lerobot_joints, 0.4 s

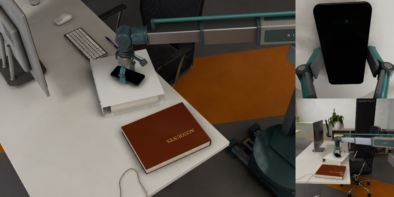R joints 42 83 196 196 0 -83 23, 679 -567 826, 0 0 -100, 91 42 0, 73. Torso joints 667. Base. Camera 1345 568 2112, -38 -55 -74, -81 59 -3
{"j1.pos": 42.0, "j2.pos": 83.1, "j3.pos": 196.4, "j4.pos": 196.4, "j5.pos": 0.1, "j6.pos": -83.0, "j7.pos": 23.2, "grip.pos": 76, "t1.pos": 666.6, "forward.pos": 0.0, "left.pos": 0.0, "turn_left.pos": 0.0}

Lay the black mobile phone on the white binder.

{"j1.pos": 42.0, "j2.pos": 82.2, "j3.pos": 197.4, "j4.pos": 197.4, "j5.pos": 0.1, "j6.pos": -82.1, "j7.pos": 23.1, "grip.pos": 66, "t1.pos": 666.7, "forward.pos": 0.0, "left.pos": 0.2, "turn_left.pos": 0.0}
